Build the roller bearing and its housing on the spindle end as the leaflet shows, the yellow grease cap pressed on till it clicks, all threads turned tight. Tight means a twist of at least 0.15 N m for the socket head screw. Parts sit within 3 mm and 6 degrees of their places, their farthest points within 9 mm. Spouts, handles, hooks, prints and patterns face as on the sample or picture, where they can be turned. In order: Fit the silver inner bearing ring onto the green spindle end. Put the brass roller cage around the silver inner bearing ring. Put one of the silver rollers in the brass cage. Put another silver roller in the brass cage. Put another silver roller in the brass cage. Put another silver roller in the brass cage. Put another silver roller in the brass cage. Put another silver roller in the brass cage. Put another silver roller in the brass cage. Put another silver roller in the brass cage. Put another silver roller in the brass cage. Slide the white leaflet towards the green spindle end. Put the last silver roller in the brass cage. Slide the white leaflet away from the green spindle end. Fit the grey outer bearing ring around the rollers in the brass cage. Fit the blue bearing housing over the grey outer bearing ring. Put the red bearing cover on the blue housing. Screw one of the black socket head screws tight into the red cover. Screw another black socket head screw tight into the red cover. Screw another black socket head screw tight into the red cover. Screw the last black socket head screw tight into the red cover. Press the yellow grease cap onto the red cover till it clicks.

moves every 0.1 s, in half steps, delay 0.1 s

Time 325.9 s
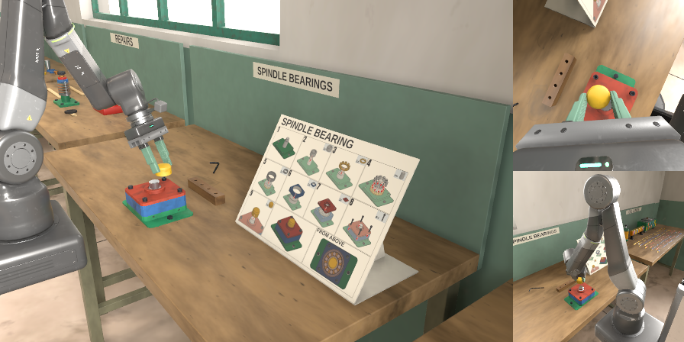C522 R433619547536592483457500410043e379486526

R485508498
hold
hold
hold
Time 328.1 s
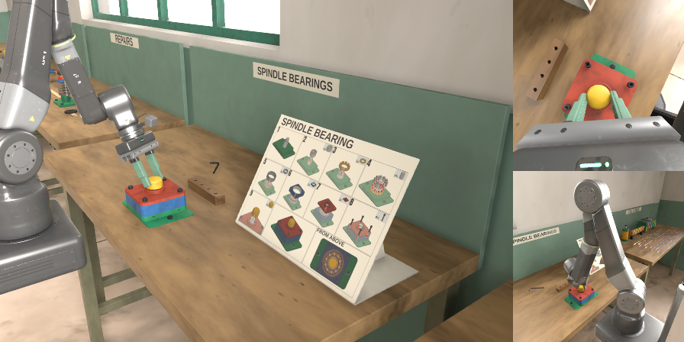C522 R429628546537592484458500409043e384490534

R500510500
R500498500
R500494500501500502515
hold
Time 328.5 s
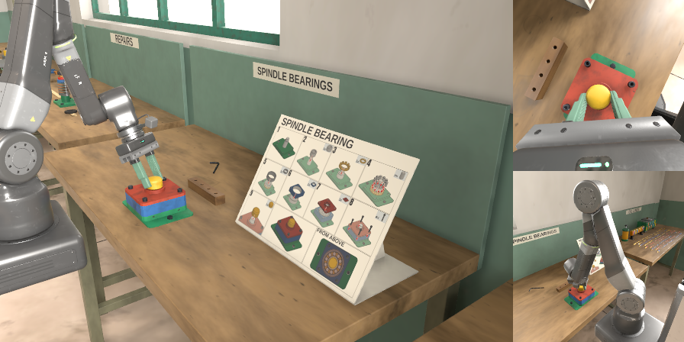C522 R429629546536592484458500409043e384490534

hold
hold
R499496498
hold
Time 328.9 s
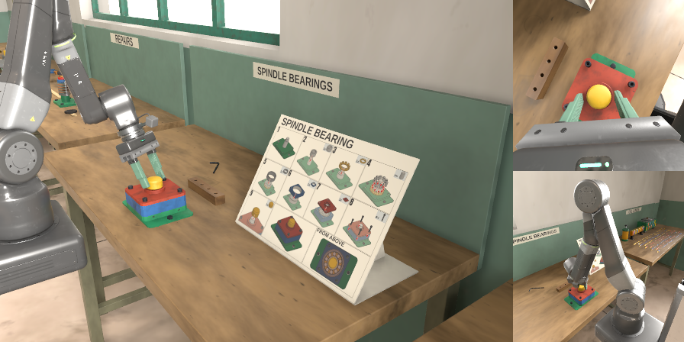C522 R429628547536592484458500409058e383490534

hold
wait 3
R501502498
hold
R501500498
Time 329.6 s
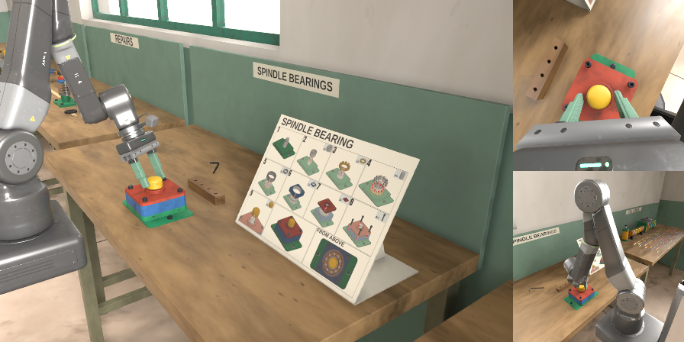C522 R429628546536592484458500409058e384490534

hold
hold
R499486498
R499470498
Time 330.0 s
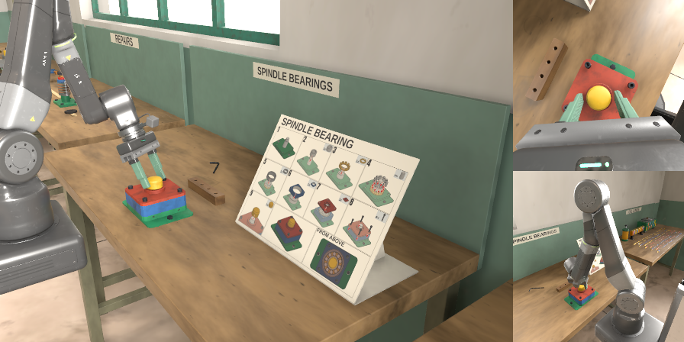C522 R429628546536592484458500409058e384490534

R499452498
R499440498
R498434499
R498436499
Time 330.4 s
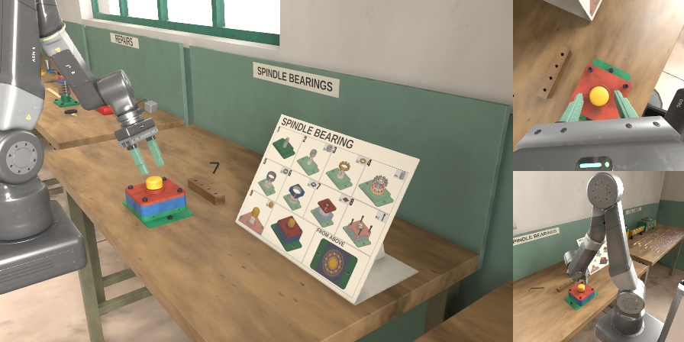C522 R429617546536592484458500409058e377485524

R500450500
R500468500
R500486500
hold
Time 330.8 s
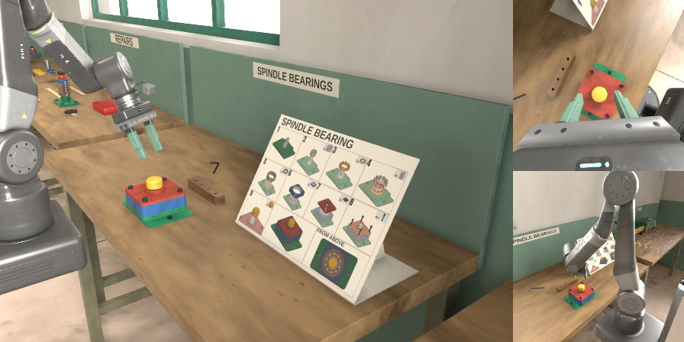C522 R429608546536592484458500409058e370482513

hold
hold
hold
hold
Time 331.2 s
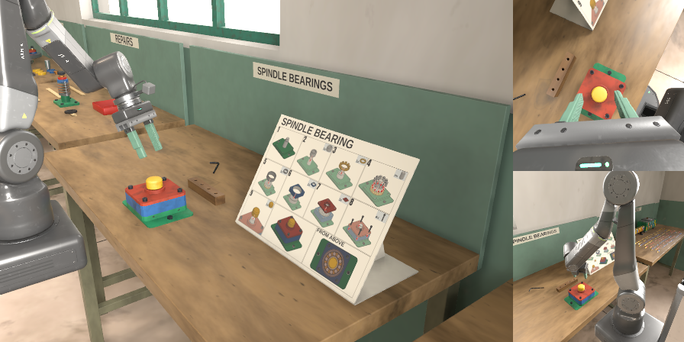C522 R429607546536592484458500409058e370482513

hold
hold
hold
hold
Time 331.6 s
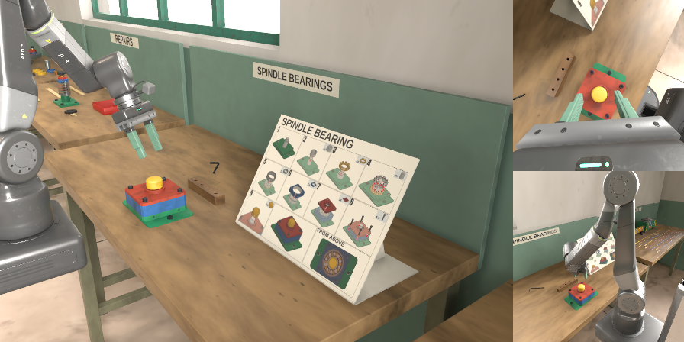C522 R429607546536592484458500409058e370482513

hold
hold
hold
hold
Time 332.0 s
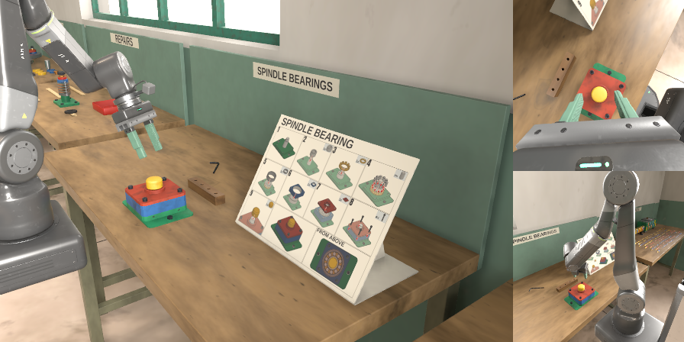C522 R429607546536592484458500409058e370482513

done
